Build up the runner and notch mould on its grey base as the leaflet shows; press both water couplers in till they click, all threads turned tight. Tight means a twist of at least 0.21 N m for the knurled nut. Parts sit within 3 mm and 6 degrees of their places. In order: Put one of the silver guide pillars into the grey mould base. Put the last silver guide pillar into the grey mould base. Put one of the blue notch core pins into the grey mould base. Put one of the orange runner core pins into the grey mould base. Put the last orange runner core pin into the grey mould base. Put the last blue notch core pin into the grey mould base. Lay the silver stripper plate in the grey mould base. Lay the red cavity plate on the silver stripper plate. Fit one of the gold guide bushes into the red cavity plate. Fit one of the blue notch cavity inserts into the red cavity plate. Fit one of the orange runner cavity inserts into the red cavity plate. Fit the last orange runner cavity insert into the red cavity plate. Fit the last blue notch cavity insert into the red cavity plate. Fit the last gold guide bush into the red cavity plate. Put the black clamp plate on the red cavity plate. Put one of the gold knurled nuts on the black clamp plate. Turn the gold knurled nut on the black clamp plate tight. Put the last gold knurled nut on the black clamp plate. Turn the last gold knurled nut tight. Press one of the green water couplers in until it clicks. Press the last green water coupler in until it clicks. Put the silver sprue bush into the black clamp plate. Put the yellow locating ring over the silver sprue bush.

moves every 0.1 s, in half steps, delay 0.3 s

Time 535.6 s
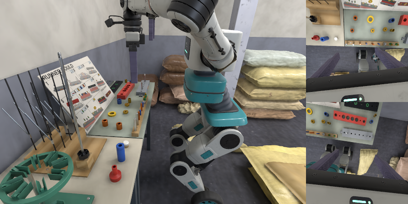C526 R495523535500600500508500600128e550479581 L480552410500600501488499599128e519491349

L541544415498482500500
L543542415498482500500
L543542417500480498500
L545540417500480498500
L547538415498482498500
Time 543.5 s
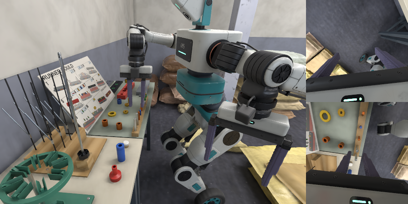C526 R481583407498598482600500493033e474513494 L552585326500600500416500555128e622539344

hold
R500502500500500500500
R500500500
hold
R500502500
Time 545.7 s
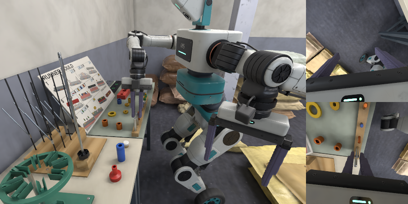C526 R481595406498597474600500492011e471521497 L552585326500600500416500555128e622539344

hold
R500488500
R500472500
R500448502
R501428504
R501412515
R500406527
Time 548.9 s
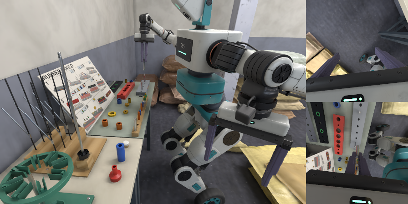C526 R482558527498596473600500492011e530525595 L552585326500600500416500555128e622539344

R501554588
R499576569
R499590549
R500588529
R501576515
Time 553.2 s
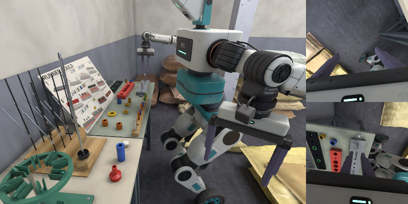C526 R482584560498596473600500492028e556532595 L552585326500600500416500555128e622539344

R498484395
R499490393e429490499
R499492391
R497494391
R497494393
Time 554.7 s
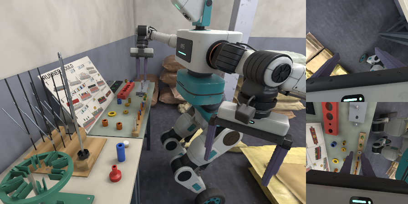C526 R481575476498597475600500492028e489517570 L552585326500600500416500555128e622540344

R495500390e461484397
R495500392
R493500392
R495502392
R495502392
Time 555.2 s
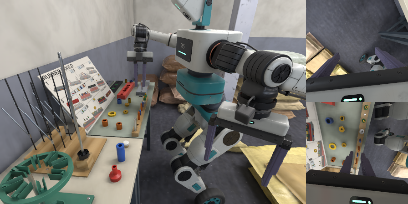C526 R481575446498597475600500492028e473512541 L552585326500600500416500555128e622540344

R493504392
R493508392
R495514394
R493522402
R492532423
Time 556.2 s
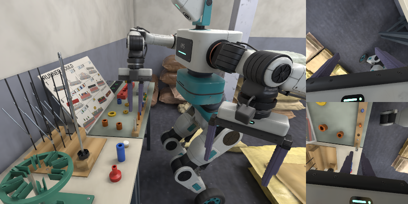C526 R480583395499597475600499492028e475516488 L552585326500600500416500555128e622539344

hold
hold
hold
R500510500
R500522500
R500532498
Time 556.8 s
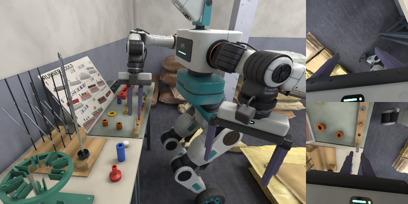C526 R480586395498597474600500492028e475518487 L552585326500600500416500555128e622540344

R500536498
R500530500
R500520500
R502512500
hold
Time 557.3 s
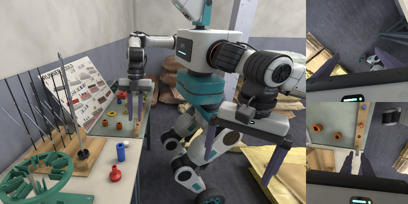C526 R480593394498597474600500492028e475521487 L552585326500600500416500555128e622540344

R500500500
hold
R500498500500500500472
hold
R500500500
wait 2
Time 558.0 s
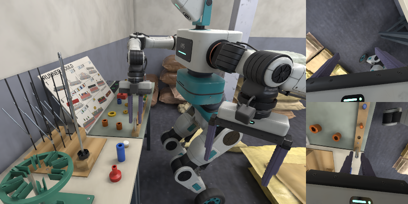C526 R480595394498597474600500492028e475523487 L552585326500600500416500555128e622540344

hold
hold
hold
R500488500
R500474500
R499456504
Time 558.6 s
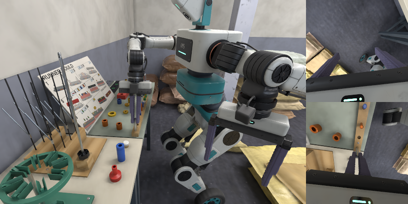C526 R480595394498597474600500492011e475523487 L552585326500600500416500555128e622540344

R500442510
R500442529500498500500
R499452551500496500500
R498464575500494500500
R498476592500494498500e480478590
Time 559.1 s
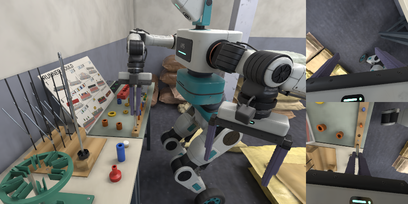C526 R480585396498597474600500493011e475518488 L552585326500600500416500555128e622540344

R498486600502494498500e484484599
R498492604502492498500
R500496604502492498500
R500498604502492498500
R500498602502492498500
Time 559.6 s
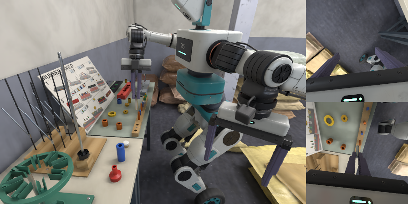C526 R479577419499596473600501498011e470512509 L552585326500600500416500555128e622540344

R498498602502494498500
R498500604500494498500
R500502604500492498500
R500502604502492500500e543512602
R500502604502492500500e553508596
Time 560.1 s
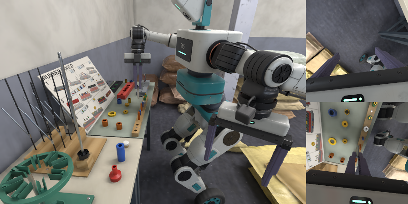C526 R479576448501596473600500505011e472514538 L552585326500600500416500555128e622540344

R498504602502492498500e559512593
R498506602502492498500
R498506604502492498500
R498508602500494498500
R499518596500494500500
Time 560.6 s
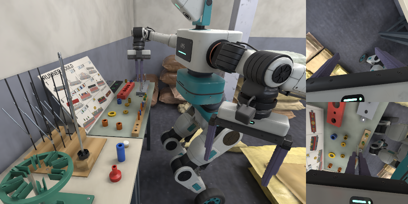C526 R479577477503596473599500512011e485518566 L552585326500600500416500555128e622539344

R499526588502494500500
R498536563
R498544538
R500540518
R501526506
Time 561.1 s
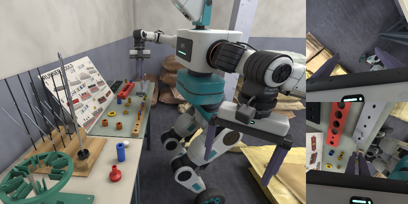C526 R478581502505596474598500518011e507524586 L552585326500600500416500555128e622540344

R500512500500498500500
hold
R500500500500500500500
R500500500
hold
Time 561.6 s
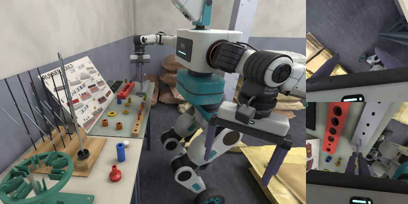C526 R478589506505596474598500519011e512526589 L552585326500600500416500555128e622540344

R500502498
R500506498
R500512500
R500516500
R500510500
R500504500
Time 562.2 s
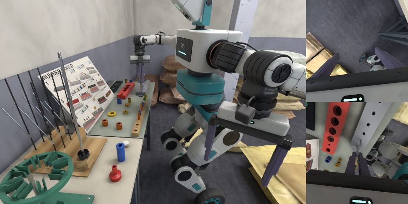C526 R478590506505596474598500519011e512526588 L552585326500600500416500555128e622540344

hold
hold
R500508500
R500514500
R500516500
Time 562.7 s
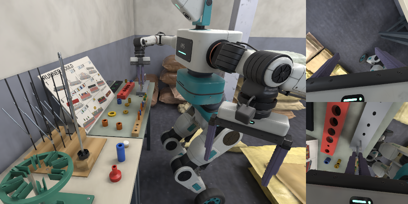C526 R478592506505597474598500519011e512527588 L552585326500600500416500555128e622540344

R500514500
hold
R500504500
hold
hold
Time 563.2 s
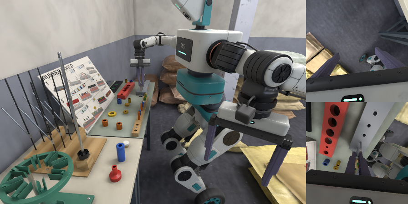C526 R478595506505597474598500519011e512528588 L552585326500600500416500555128e622539344

R500504500500502500513
hold
R500504500500500500500
hold
hold
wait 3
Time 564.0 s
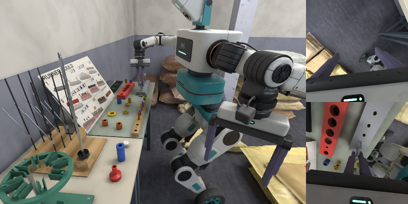C526 R478595506505597474598500518024e512528588 L552585326500600500416500555128e622540344

R500490500
R500476500
R500458500
R500446498
R501442484504502501500e478480487
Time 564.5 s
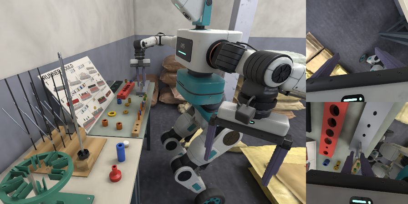C526 R478595506505597474598500518024e512528588 L552585326500600500416500555128e622540344

R501444466506506501500e455474474
R505452442508508500500e430472456
R507464424510510500500e410468433
R507476411512512501500e402466413
R508488406512512501500e407466402
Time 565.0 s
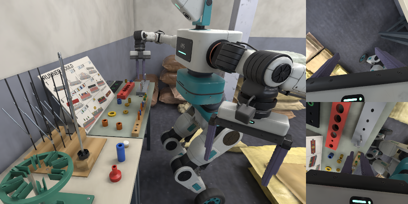C526 R478581502503597476599501516024e507523586 L552585326500600500416500555128e622539344

R508500406510512502500e420470396
R510510406510512502500e432474391
R510522408510510500500
R508532410510510500500
R507544420508512500500
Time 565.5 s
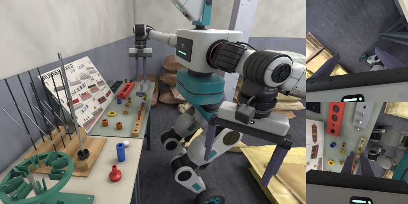C526 R481575478501599487600500505024e482514561 L552585326500600500416500555128e622539344

R506554434508510500500
R506560456506508501500
R504560474504506501500
R500544490
R500528498
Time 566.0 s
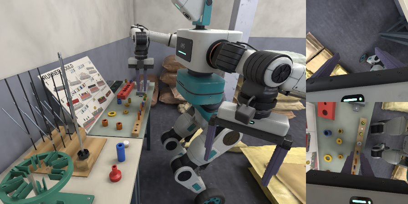C526 R483585455500600499600500495024e470514530 L552585326500600500416500555128e622539344

R500514500
hold
R500500500
hold
hold
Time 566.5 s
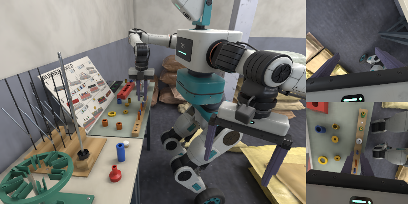C526 R484596452500600500600500492024e469519524 L552585326500600500416500555128e622539344

R502508500
R504518501
R504526501
R502528500
R500524500
R498516500
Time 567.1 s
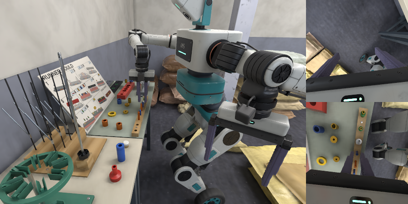C526 R484598452500600500600500492024e469520524 L552585326500600500416500555128e622539344

R500508500
hold
hold
hold
R500500500500500500476
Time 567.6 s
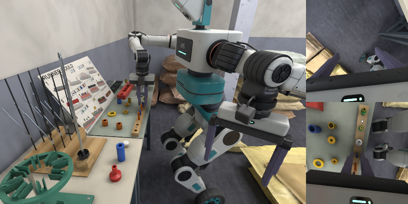C526 R484603452500600500600500492024e469523524 L552585326500600500416500555128e622539344

hold
hold
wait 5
R500488500e501484504
R500474500e502480502
R500456502e502474511
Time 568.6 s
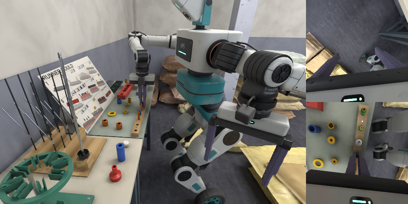C526 R484603452500600500600500492008e469523524 L552585326500600500416500555128e622539344

R500442510
R497438530
R497440551
R498448573
R499458588
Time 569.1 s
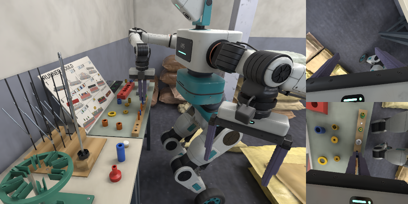C526 R484594453500600500600500492008e469517526 L552585326500600500416500555128e622539344

R497468596
R497476598
R497482600
R497488600
R497492600e570510593
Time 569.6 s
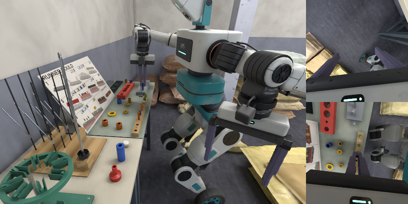C526 R484581473500600499600500492008e476512548 L552585326500600500416500555128e622540344

R498496602
R498500602
R496504602
R497510600
R497514600
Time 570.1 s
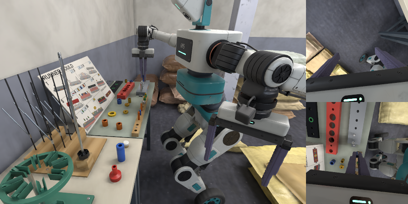C526 R483577501500600499600500492008e494515575 L552585326500600500416500555128e622540344

R497520600
R497526598
R496536591
R496544581
R497552559
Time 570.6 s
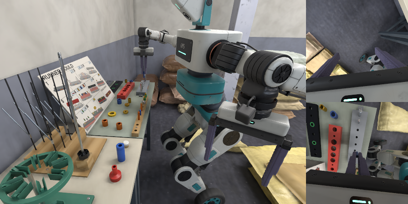C526 R482580529500600499600500492008e521525592 L552585326500600500416500555128e622540344

R500554537
R499542516
R499526504500500500500
R500512500
R500504500
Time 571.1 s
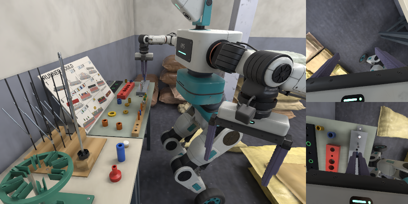C526 R481593547500600500600500492008e539529596 L552585326500600500416500555128e622540344

hold
hold
R500502498
R500504498
R500510498
R500516500
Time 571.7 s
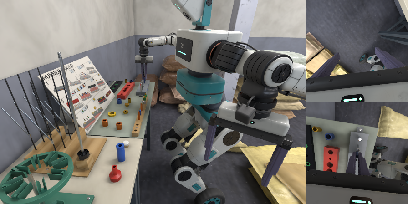C526 R481597548500600500600500492008e539528596 L552585326500600500416500555128e622540344

R500512500
hold
R500500500
Re500506498
hold
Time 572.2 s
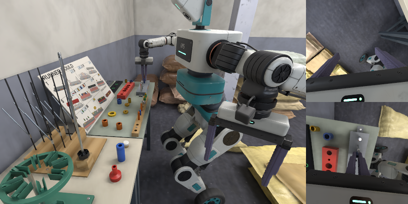C526 R481599548500600500600500492008e539528596 L552585326500600500416500555128e622540344

hold
R500508500
R500516500
R500518500
R500514500
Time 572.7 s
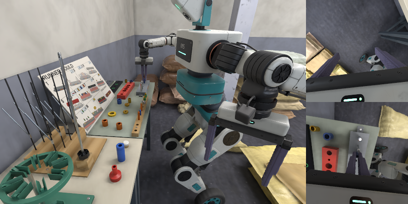C526 R481599548500600500600500492008e539529596 L552585326500600500416500555128e622540344

hold
R500502500
hold
hold
R500502500500500500514
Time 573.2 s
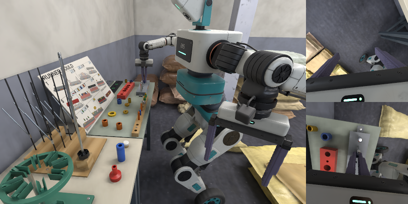C526 R481603548500600500600500492008e539529596 L552585326500600500416500555128e622540344

hold
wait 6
R500488500500500500504
R500472500
R499452496
R501438488
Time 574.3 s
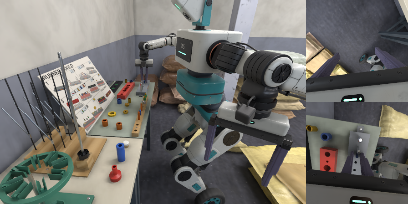C526 R481603548500600500600500492022e539529596 L552585326500600500416500555128e622540344

R501440467
R500448445
R501462420
R503474402
R503484394e396470463
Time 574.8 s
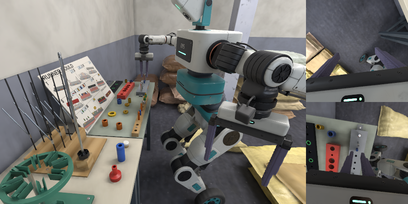C526 R481590544500600500600500492026e536528596 L552585326500600500416500555128e622540344

R501490392e392466452
R501492392e394466440
R503494392e399470429
R501492392e405468418
R502494390
